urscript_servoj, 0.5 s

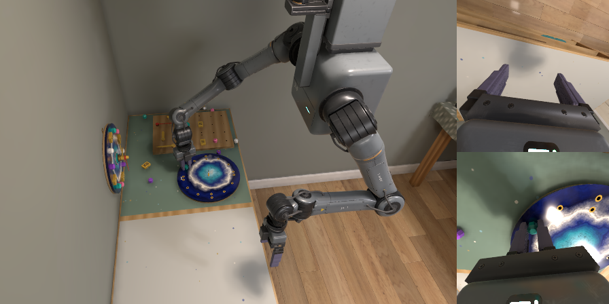R joints 46 24 -68 54 -66 -32 -3, 509 -211 36, 0 0 -100, -94 -33 0, 21. L joints -37 10 6 134 11 -93 -6, 246 348 171, 9 18 -98, -7 98 18, 94. Torso joints 777. Base. Camera 499 887 1233, -12 -69 -71, -99 15 3
servoj([0.8092, 0.4116, -1.1781, 0.9502, -1.1454, -0.5506, -0.0601]) # right
rq_move(197) # right
servoj([-0.6397, 0.1726, 0.0989, 2.3426, 0.1970, -1.6236, -0.0977]) # left
rq_move(0) # left
set_torso([0.777])
set_base([0.000, 0.000, 0.0000])

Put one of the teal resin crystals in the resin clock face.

servoj([0.8007, 0.3983, -1.1876, 0.9197, -1.1165, -0.5431, -0.0842]) # right
rq_move(255) # right
servoj([-0.6414, 0.1711, 0.1014, 2.3438, 0.1973, -1.6237, -0.1005]) # left
